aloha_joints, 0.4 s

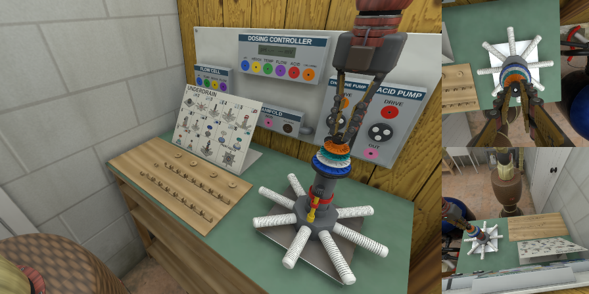R joints 36 24 20 69 0 66 161, 576 -395 348, 0 -1 -100, -29 -96 1, 18. Torso joints 289. Base. Camera 112 -348 571, 73 39 -56, 45 -89 -3
[0.624, 0.422, 0.353, 1.211, -0.008, 1.152, 2.817, 0.14, 0.289, 0.000, 0.000, 0.000]

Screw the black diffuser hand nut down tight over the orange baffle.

[0.626, 0.407, 0.348, 1.217, -0.007, 1.168, 2.823, 0.17, 0.289, 0.000, 0.000, 0.000]
